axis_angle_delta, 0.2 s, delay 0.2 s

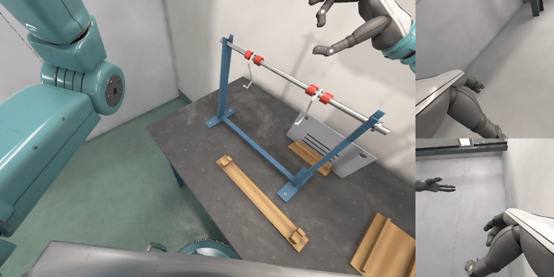R 543 -176 1169, 2 93 -36, 66 25 71, 54, tips 18 6 123, 19 94 125, 5 56 110. L 520 91 1438, 63 -78 2, -75 -62 -22, 96, tips 15 12 123, 21 -106 124, 4 -106 125. Base. Camera 159 7 1305, 58 5 -81, 9 -100 0

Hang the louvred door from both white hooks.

right gripper: 9.6; thumb: -0.3 -1.9 0.0; index: 0.5 1.1 -0.1; middle: 0.1 5.1 1.6
left position: 0.0 0.0 0.0
base: 0.0 0.0 0.0
